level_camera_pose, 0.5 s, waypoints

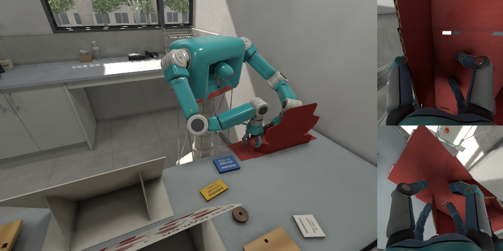R 336 579 692, 9 100 4, 94 -10 32, 54, tips 0 -39 124, 32 0 123, 0 28 122, -33 0 124. L 504 609 809, -5 97 24, 91 15 -40, 79, tips 0 46 123, 48 0 123, 0 -46 123, -34 0 122. Base. Camera 630, 0 57 82, 100 0 0
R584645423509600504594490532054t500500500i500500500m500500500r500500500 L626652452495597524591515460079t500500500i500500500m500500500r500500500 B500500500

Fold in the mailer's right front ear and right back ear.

R586645424509599504594490532075t500494499i519500499m500514500r483500499 L625655454491596527590519461077t500497501i499500500r496500501 B501500500
